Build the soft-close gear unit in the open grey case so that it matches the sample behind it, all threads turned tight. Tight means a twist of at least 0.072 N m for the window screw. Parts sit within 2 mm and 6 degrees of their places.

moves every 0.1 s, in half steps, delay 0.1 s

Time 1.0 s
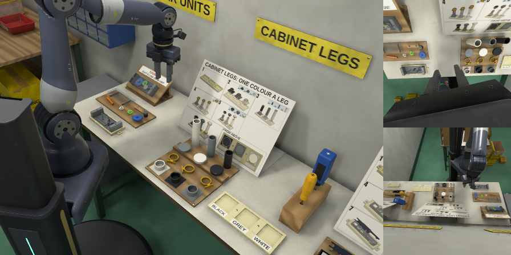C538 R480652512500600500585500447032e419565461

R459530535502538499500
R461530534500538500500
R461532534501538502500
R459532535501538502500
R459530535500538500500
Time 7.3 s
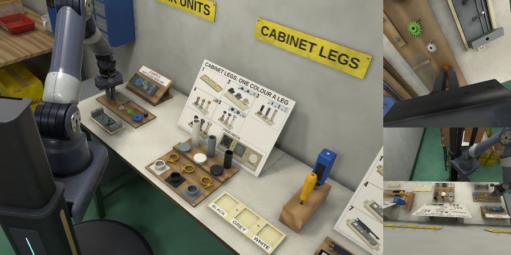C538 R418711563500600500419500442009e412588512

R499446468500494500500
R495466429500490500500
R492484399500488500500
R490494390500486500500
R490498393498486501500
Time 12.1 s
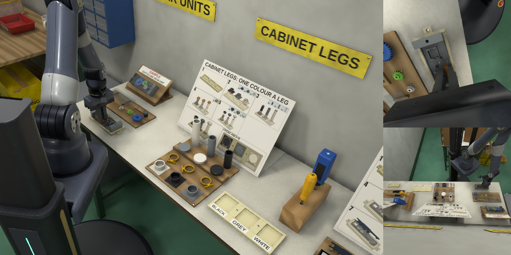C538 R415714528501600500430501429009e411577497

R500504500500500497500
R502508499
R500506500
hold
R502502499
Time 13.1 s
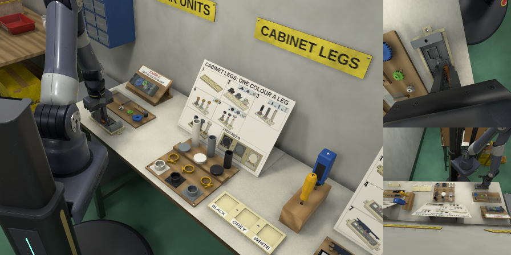C538 R415715528503600500430503429019e410577498

R502494499
hold
R500494500
R500488500
R500478500
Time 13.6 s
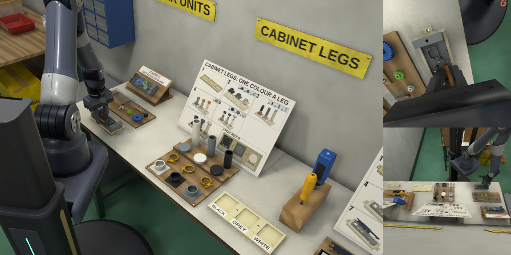C538 R415713528503600500430502429032e410577497

R500472497
R502468499500496500500
R506466501500482500500
R512470503498470501500
R522480506498466501500
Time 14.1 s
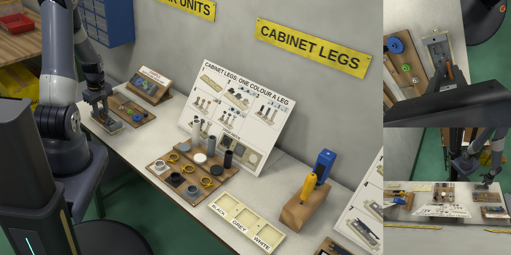C538 R416705528503600501437503423032e409573489

R529488508500464500500
R532494509500462500500
R533498510500462500500
R533500510498464501500
R533500510498464501500
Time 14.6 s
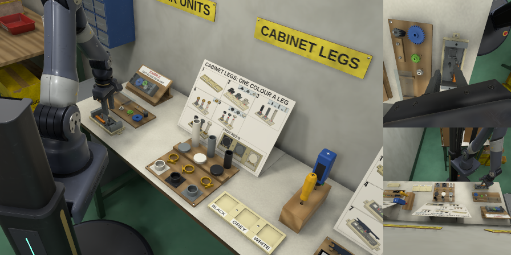C538 R424703531502600501467502406032e413572487

R533500508500464500500
R533500508500464500500
R533500510500464500500
R532500509500464500500
R533500510500464500500
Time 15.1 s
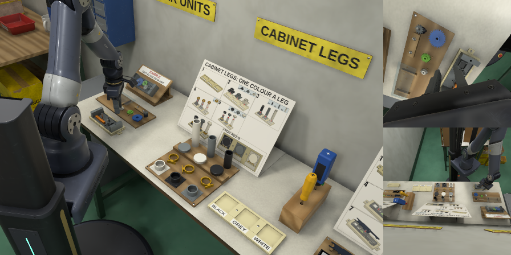C538 R433703533501600501501501400032e417574489

R533500508500464500500
R533498508500464500500
R533498508498464501500
R533500510498462501500
R533500510500464500500
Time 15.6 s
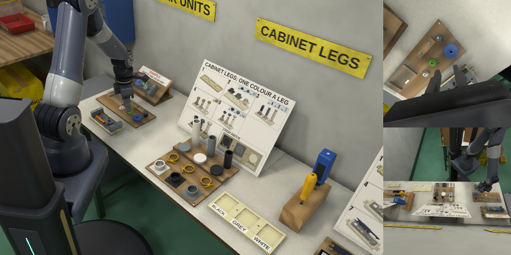C538 R442703536500600501536501407032e422575491

R533500510500464500500
R532500509500464500500
R532498509500464500500
R533498508500464500500
R534500509500464500500
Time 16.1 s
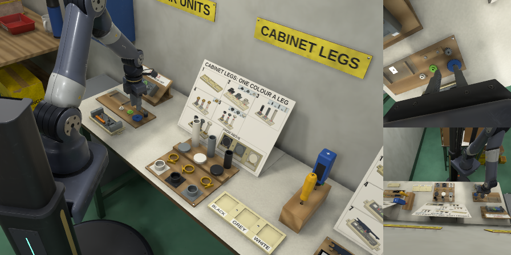C538 R451703539500600501566501424032e427577493

R532502509499464498500
R529506508499464498500
R525512506500468500500
R518516504500472500500
R508516501500478500500
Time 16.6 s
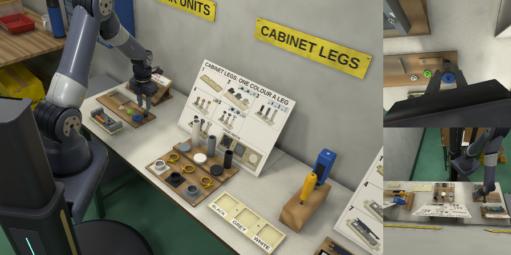C538 R459705541500600500587500450032e432581496

R503512500500486500500
R502508499500492500500
hold
hold
R499500498
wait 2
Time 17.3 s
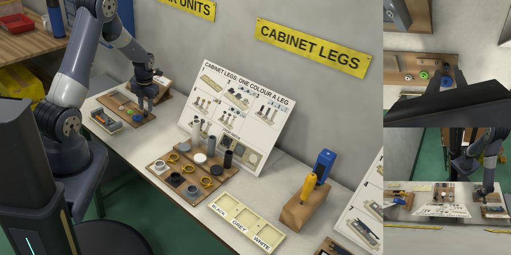C538 R460708542500600500591500459032e433583498

hold
R500504500500502500500
R500508503500504500500
R500514503502504499500
R500518500502504499500
R499516498500504500500
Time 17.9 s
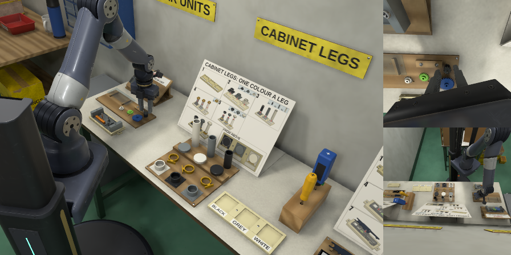C538 R460710542500600500590500456032e434584499

R499510498
R500506500
hold
hold
hold
R500498497500500500468
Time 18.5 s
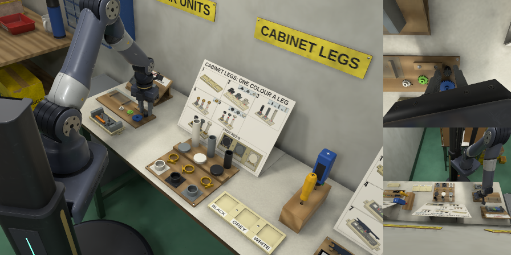C538 R459713542500600500589500455032e435585501

hold
hold
R500500500
hold
hold
R499498498
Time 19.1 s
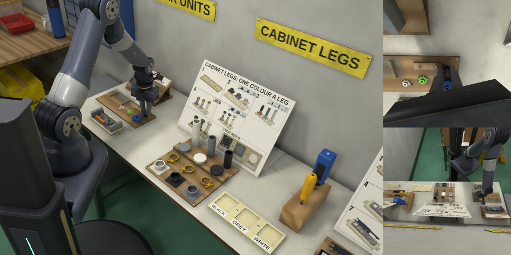C538 R460713542500600500589500455019e435585501

R499494498
R500488500
R500484500
R499480498
R499474498
R499472498500506500500
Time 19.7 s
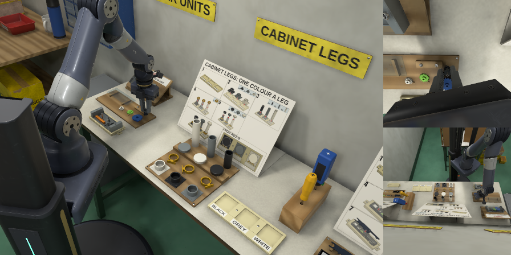C538 R459709542500600500589500455019e434583499

R499470498500516500500
R496474495500526500500
R488476491500532500500
R480484487500536500500
R479490486500536500500
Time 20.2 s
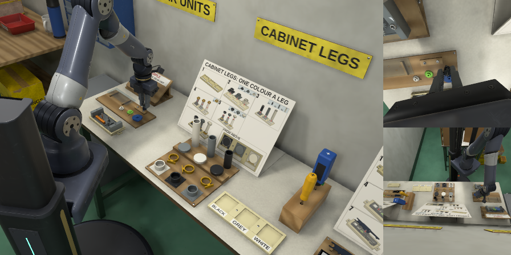C538 R458702541500600500580500440019e431579494

R478496484500536500500
R475498484500536500500
R475500484500536500500
R475500484500536500500
R476498485500536500500
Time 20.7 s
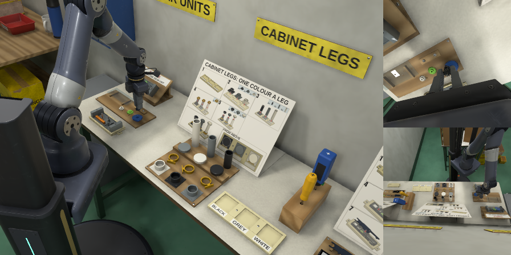C538 R452701537500600500555500416019e427577491

R478498484500536500500
R477500482500536500500
R475500484500534500500
R475500484500536500500
R476498485500536500500
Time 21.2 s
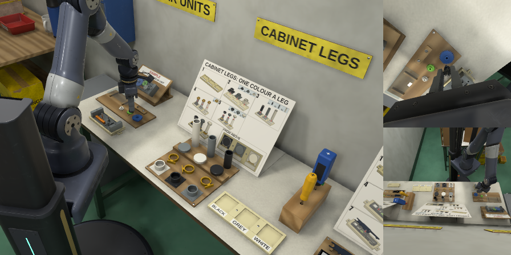C538 R445701533500600500523500403019e424574489

R476498485500536500500
R475498484500536500500
R477500482500536500500
R478500484500536500500
R476498485500534500500
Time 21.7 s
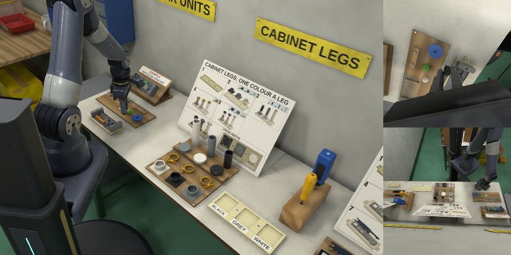C538 R439701529500600499488500401019e420573486

R475498484500534500500
R476500485502536499500
R478500484500536500500
R478500484500536500500
R475500484500536500500
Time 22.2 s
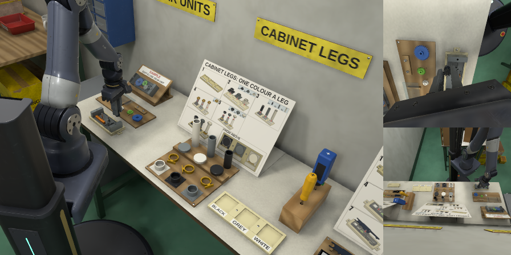C538 R432701525500600500455500410019e417571484

R479506486501534502500
R486516488501534502500
R494522495500526500500
R496524498
R499524498
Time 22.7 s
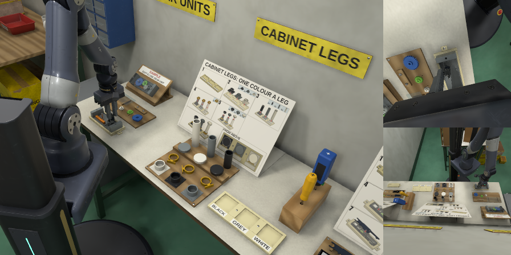C538 R428704522500600500430500428019e416571485

R502520499
R502514499
R500508500
R500504500
R500502500
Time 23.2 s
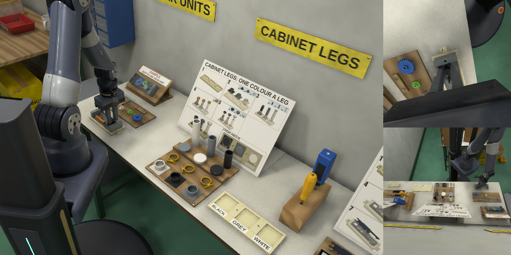C538 R427709522500600500430500429019e417574489

hold
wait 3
R502500499500502500500
R502502499
R500504500500502500500
hold
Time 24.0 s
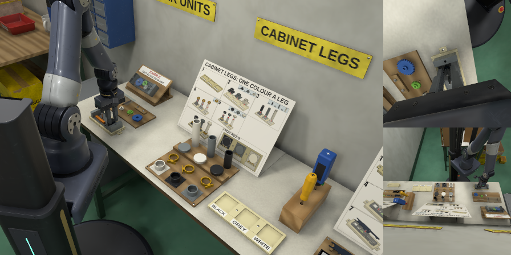C538 R427710522500600500429500429019e417574490

R500502500
R500504497
R500504497
R500504500
R500506500
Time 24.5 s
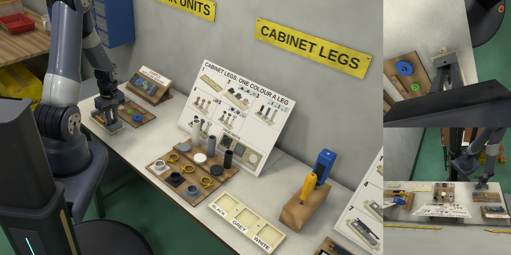C538 R427711522500600500429500430019e418575491

R500508500
R502506499
R502504499
hold
R499500498
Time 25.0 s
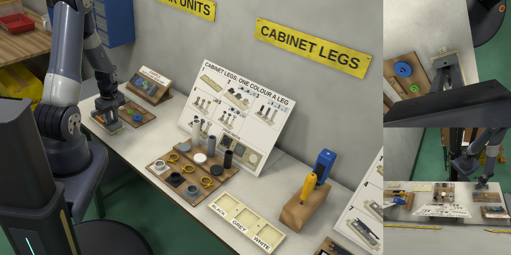C538 R427713522500600500429500430019e418576493

hold
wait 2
R500500500500500500510
R500500500500500500506
hold
R502500499
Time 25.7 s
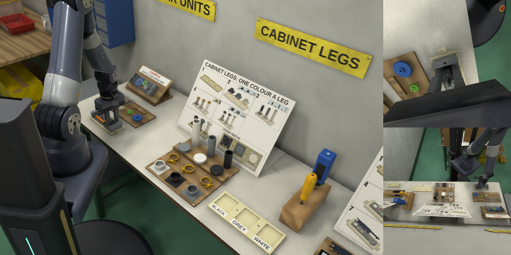C538 R427713522500600500429500430028e418576493

R502494499
R502482499
R503468500
R507456502
R527458512500498500500
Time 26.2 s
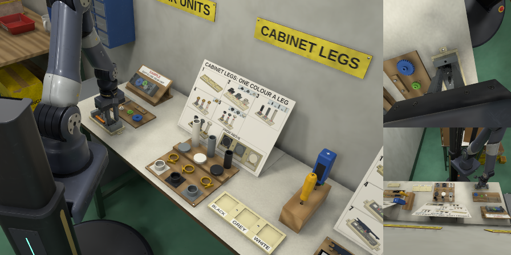C538 R428709522500600500429500430025e417574489

R556474525
R574492535500498500500
R576500535500496500500
R568502531
R556506525
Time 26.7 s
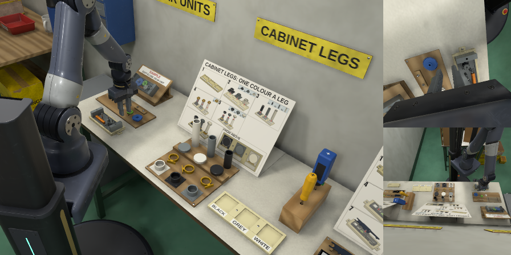C538 R442703529500600500431500428025e423574488

R538512517
R519514508
R505512504502498499500
R502508499
R500504497
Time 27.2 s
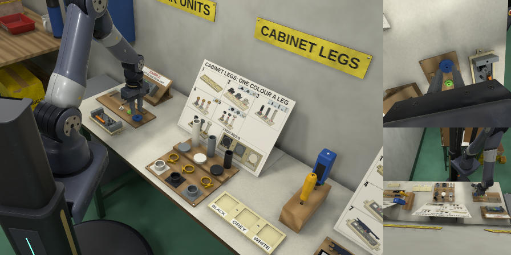C538 R451706533500600500431500427025e428578492

hold
hold
hold
R500504500
R500510500
R500516500500498500500
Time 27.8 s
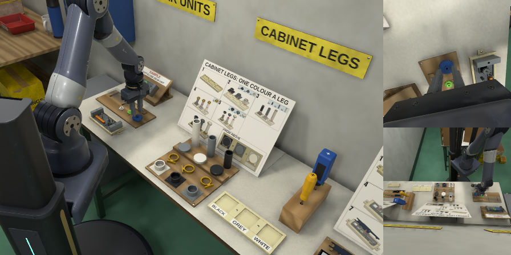C538 R451707533500600500431500427025e429578493

R500520500
R500518500
R500512500
hold
R500502497
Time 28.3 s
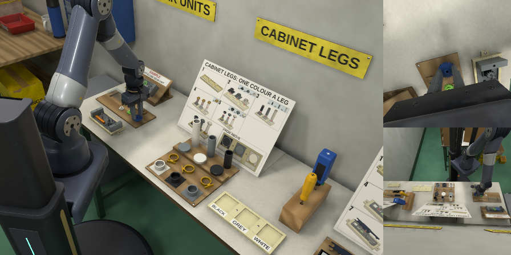C538 R451712534500600500432500427025e430580496

hold
hold
hold
R500498500500500500475
hold
hold
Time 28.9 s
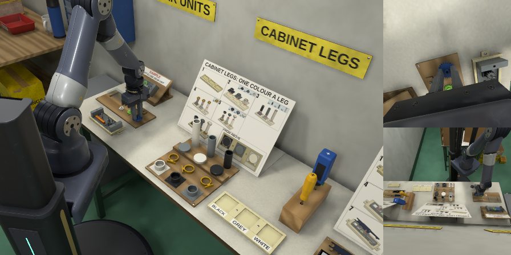C538 R451712533500600500432500427015e431581496

hold
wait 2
R499494498
R499482498
R499466498
R499450498
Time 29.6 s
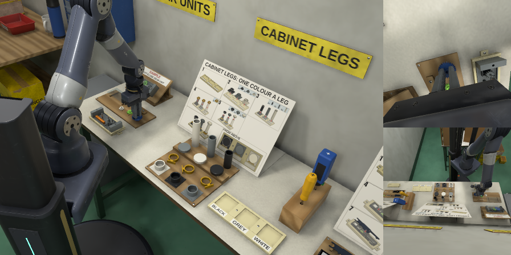C538 R451710533500600500432501427011e430580495

R477450500
R444466499498502501500
R420482500
R410492500500502500500
R409498498
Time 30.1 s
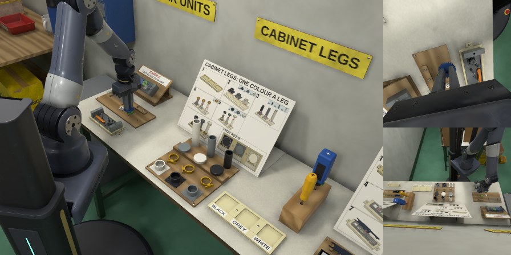C538 R440700533500600500431500427011e421574488

R412500499500502500500
R422500499
R436502498500502503500
R454506499
R474510499
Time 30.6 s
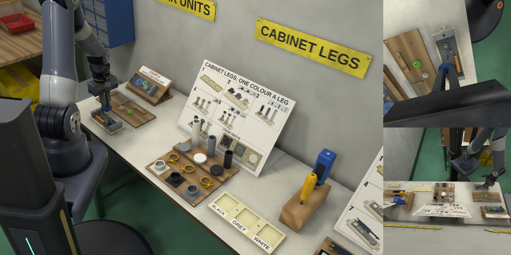C538 R418700533501600500430500428011e411572487

R487510500
hold
R500502500
hold
R502500499
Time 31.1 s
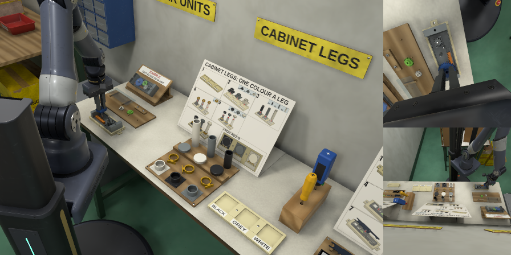C538 R414702533500600499430500429011e409572489

hold
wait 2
R500502500502502499500
R500504500
R500506497500500500500
R502508499
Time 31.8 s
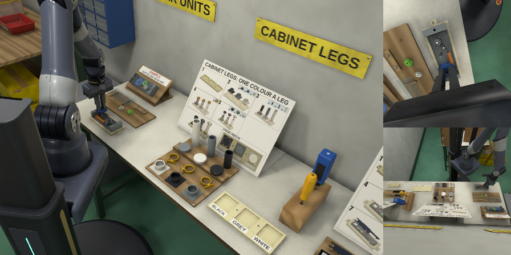C538 R414703533500600500429500429011e409573489

R500510500
R500510500
R500510497
R502510499
R502510499
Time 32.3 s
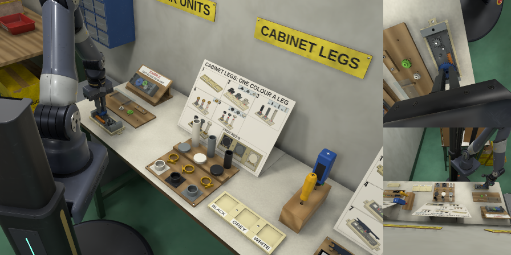C538 R414706533500600500429500429011e409574492

R502510499
R500510497
R499510498
R500510500
R502510499
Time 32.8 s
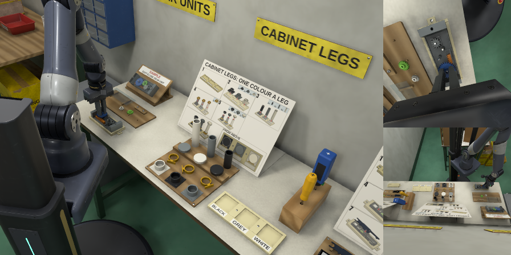C538 R414709533500600500429500429011e410575495

R502506499
R500504497
hold
R500500500
hold
hold
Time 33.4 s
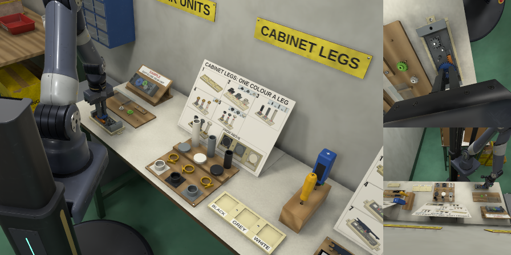C538 R414710533500600500429500429011e410576496

R502500499500500500514
hold
hold
hold
R499496498
R499486498
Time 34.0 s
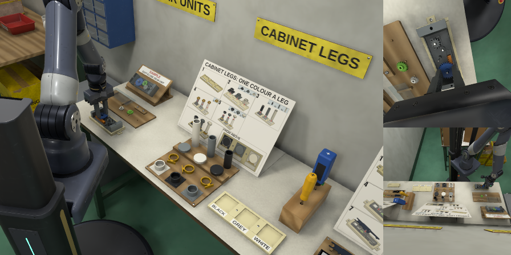C538 R414711533500600500429500429025e410577496

R503474500
R519466508
R536466518500498500500
R560478530500496500500
R581492542500496500500
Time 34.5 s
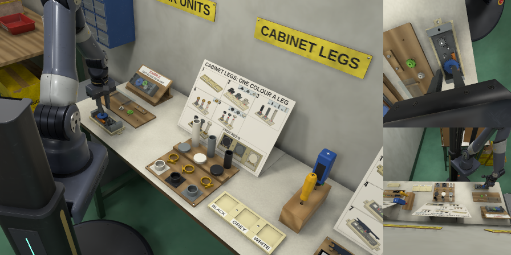C538 R418704535500600500430500429025e411574492

R587500543
R581504539500498500500
R563516531500496500500
R540528520
R519528508
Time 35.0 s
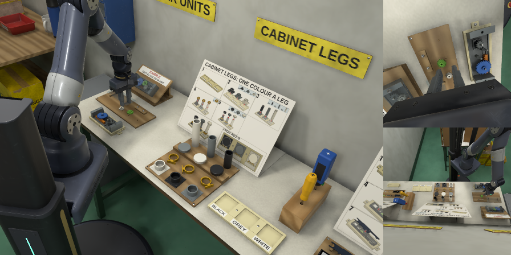C538 R439704546500600499432499426025e422579498

R507522502
R502514499
R499506498
hold
R499500498
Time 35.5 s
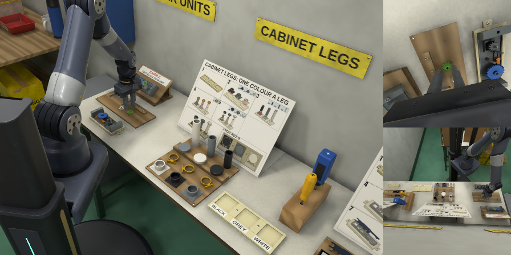C538 R441710547500600500432500426025e424583502

hold
hold
R500502497
R500508497
R499516498
R499520498500502500500
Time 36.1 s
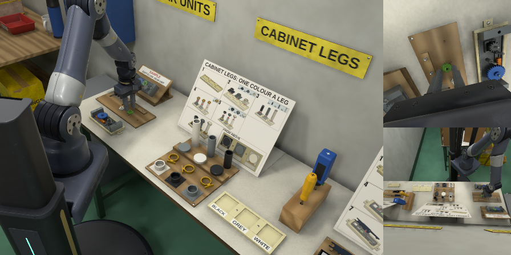C538 R441711547500600500432500426025e425583503

R500516500
R500510500
R500504500
R500502497
hold
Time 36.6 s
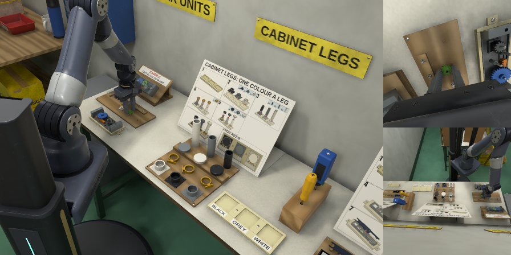C538 R441715547500600499432500427025e425585505

hold
hold
R500498500502500499475
hold
R499500498500500500500
hold
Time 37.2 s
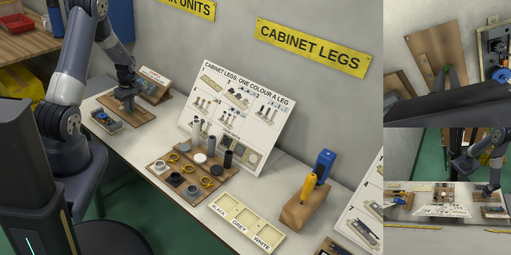C538 R441715547500600500432500427012e425585505

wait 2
R502494499
R502482499
R499466498
R498450497
R482450483
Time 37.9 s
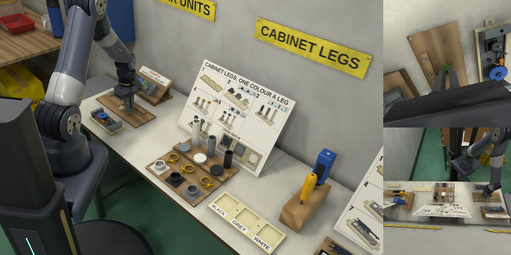C538 R441711547500600500432500427011e424583503

R460466460500502500500
R443482443
R437492439500502500500
R443498447
R454502455
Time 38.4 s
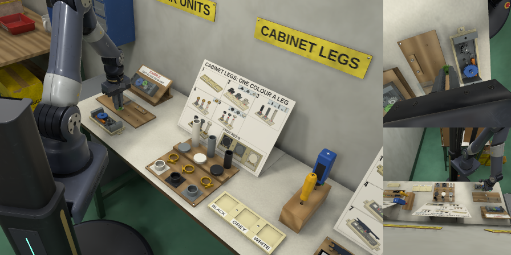C538 R430703537501600500431501428011e417575492

R466506465498502501500
R480510480
R490508490
R498506497
hold
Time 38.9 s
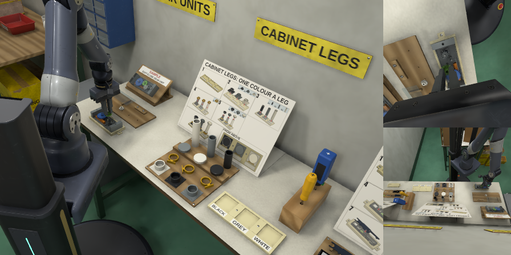C538 R422705529501600500430500429011e413573489

R500502500
hold
hold
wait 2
R502502499
R502506499
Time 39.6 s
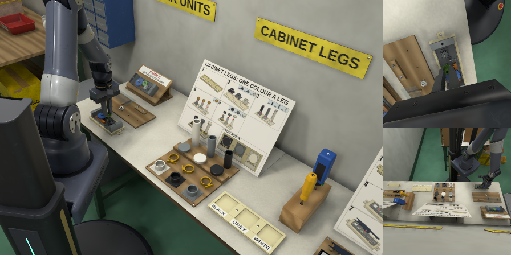C538 R422706529500600500430500429011e413573490

R500508500
R500510500
R500510500
R502510499
R500510497
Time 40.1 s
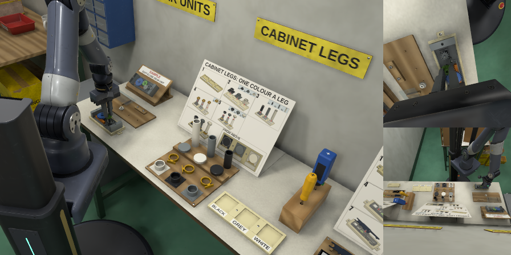C538 R422708529500600500430500429011e414574492

R500510497
R500508500
hold
hold
hold
R500500497501500502514
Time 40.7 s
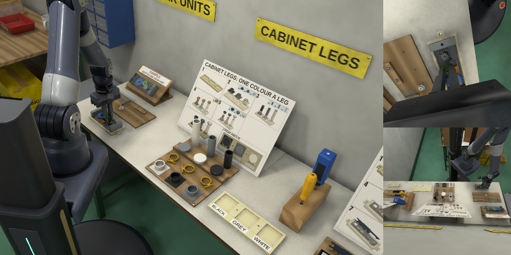C538 R422710529500600500430500429011e414576494

hold
hold
R500498500
R500496500
R500492500
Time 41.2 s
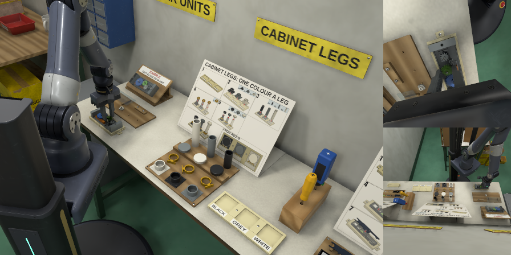C538 R422710529500600500430500429025e414576494

R500486500
R500482500500496500500
R502478503500486500500
R504472509500474500500
R508476517500466500500
